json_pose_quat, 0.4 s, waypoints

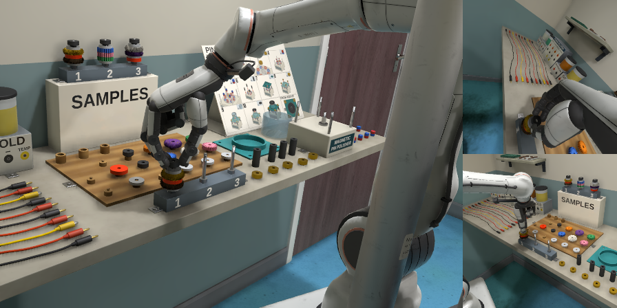R 454 197 101, -1 0 -100, 40 92 -1, 16, tips 21 46 176, 34 84 178, 8 82 177, -15 61 79, -31 59 72. Base. Camera -360 558 463, 80 -49 -36, -49 -87 10
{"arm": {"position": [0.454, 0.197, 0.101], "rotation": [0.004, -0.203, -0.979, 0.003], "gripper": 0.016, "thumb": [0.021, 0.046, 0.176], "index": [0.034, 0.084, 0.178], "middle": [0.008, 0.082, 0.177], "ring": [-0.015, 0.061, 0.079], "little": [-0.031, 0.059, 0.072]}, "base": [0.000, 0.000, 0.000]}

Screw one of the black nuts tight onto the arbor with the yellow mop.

{"arm": {"rotation": [0.004, -0.285, -0.958, 0.002], "gripper": 0.001, "thumb": [0.024, 0.066, 0.170], "index": [0.032, 0.075, 0.175], "middle": [0.008, 0.073, 0.172], "ring": [-0.014, 0.060, 0.080]}}
